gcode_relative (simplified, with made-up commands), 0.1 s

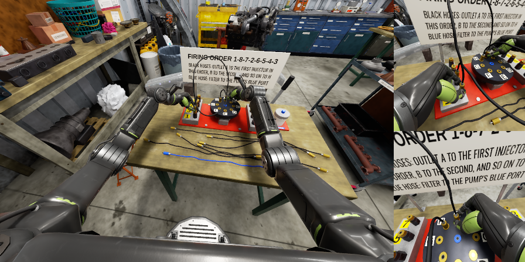R 754 -135 115, 30 59 -75, 90 -43 2, 1, tips 15 35 123, 17 57 126, 7 45 63, -10 43 56, -22 42 51. L 653 51 111, -5 -63 -77, -99 10 -2, 1, tips 16 -35 124, 16 -56 125, 6 -45 62, -11 -43 56, -22 -42 51. Base. Head 3 49. Camera 100 4 570, 65 4 -76, 6 -100 0

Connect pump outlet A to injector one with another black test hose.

T1 G91 G1 X-0.2 Y-0.2 Z-1.7 A0.0 B0.0 C0.0 S0.2
T2 G91 G1 X0.0 Y0.0 Z-1.7 A0.0 B0.0 C0.0 S0.0
